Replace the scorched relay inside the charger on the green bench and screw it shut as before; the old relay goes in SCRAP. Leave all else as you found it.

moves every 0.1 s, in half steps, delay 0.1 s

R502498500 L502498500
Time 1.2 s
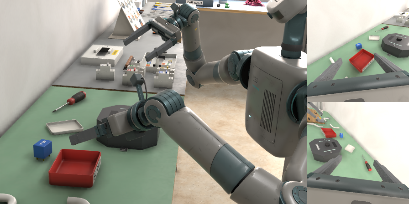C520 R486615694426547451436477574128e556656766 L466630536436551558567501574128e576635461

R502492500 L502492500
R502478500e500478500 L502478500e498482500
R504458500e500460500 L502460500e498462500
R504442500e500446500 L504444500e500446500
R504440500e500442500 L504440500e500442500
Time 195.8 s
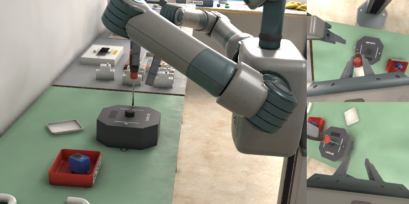C520 R500640670474591469493531595057e568598756 L488612643500600500500500400028e483558559

L502502496500654500500e481548510
L502498496500638500500
L502488498500594498500e496512504
L502480498502534498500e510478499
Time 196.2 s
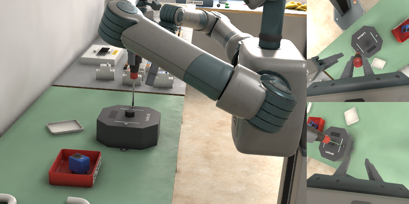C520 R500640670474591469493531595057e568598756 L488612643500600500429500429028e481564560

L502478498502460500500e520452494
L502484498502402500500e523446492
L502490500500366502500e524452496
L502496500500352500500e524456498
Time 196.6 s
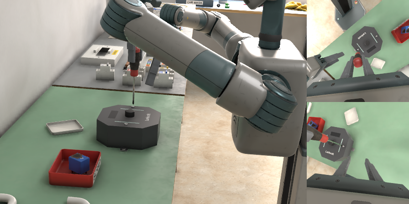C520 R500640670474591469493531595057e568598756 L488610643500600500461500408028e484556559

L500498500500348500500
L500500500502350500500e528452499
L500498498502354500500
L500498498502356500500e524464500
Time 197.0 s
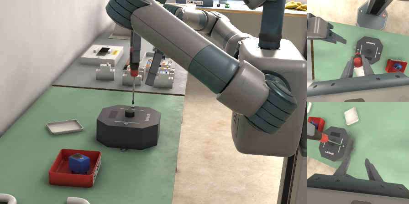C520 R500640670474591469493531595057e568598756 L488610643500600500541500409028e489549558

L500498498500356500500
L500500498500352500500
L500498498500350500500
L500498496500348500500
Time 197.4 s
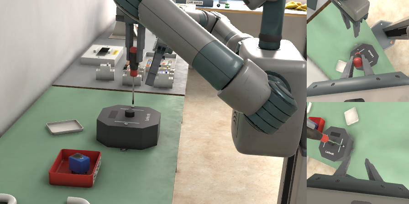C520 R500640670474591469493531595057e568598756 L487610643500600500594500467028e493543558

L500498496500348500500e541452508
L500498496500348500500
L500498496500348500500
L502498496500348502500
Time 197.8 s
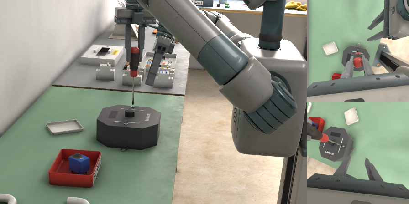C520 R500640670474591469493531595057e568598756 L487610643501600500583500556028e500535559

L502500496500348500500e558450522
L502500496500348500500
L502498496500346500500
L502498496500346500500
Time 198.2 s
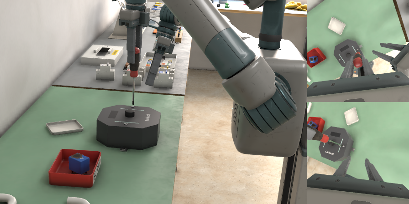C520 R500640670474591469493531595057e568598756 L487611643501600500524500597028e509527562

L502498496500348502500
L501500494500356502500
L504508496498382500500e539484528
L504514496500414500500e508500515
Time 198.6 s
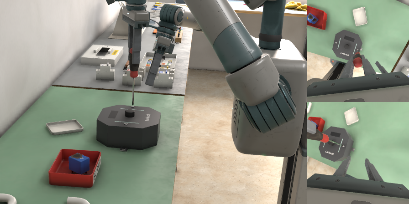C520 R500640670474591469493531595057e568598756 L487611643500600500447500585028e519521566

L504514498500450500500e488510505
L502508496500476500500e488510501
hold
hold
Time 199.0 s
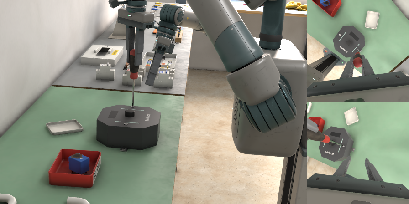C520 R500640670474591469493531595057e568598756 L487612642500600500430500571028e519521566

hold
L502506498500548500500e452528485
L502504498500594500500
L500506498500634500500
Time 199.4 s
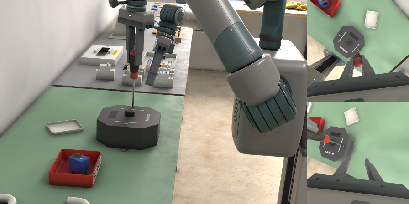C520 R500640670474591469493531595057e568598756 L487612643499600500444500583028e515523565

L498506498500648498500
L498504500500654498500
L500504500500654498500
L502504500500656500500
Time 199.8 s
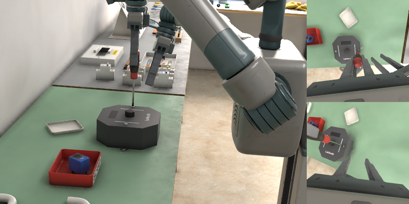C520 R500640670474591469493531595057e568598756 L487612643500600499531501595028e503532560

L502504498502656500500
L502504498502656498500e445560489
L502504498502654498500
L502504500500654498500
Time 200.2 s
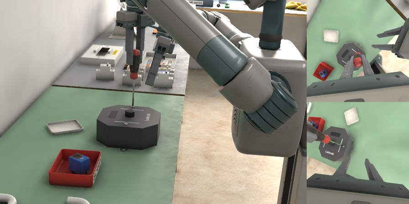C520 R500640670474591469493531595057e568598756 L487612643500600500586500550028e495540558

L504504500500654500500
L504504498500652500500e464552502
L502504498502648500500e470544499
L502504496502648498500
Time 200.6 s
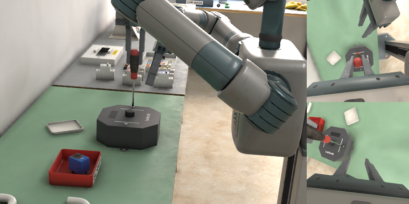C520 R500640670474591469493531595057e568598756 L487612643499600499596500471028e489548558

L502504498502650498500
L502504498500652500500
L504504498500654500500e472554505
L504504496502654500500
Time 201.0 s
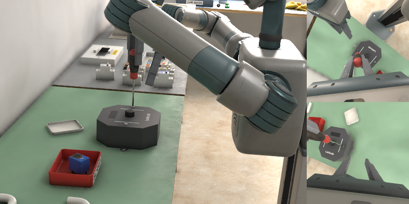C520 R500640670474591469493531595057e568598756 L488612643500600499545499411028e485555559

L502504496502656500500
L502502496502656498500
L500500496502652498500e481546508
L502492498502618500500
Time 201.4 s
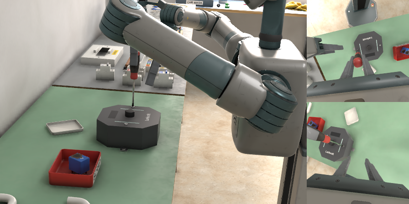C520 R500640670474591469493531595057e568598756 L488612643500600500464499407028e482562560

L502482498502570500500e493522509
L504480498502496500500
L502482498500428500500
L502490498500380500500
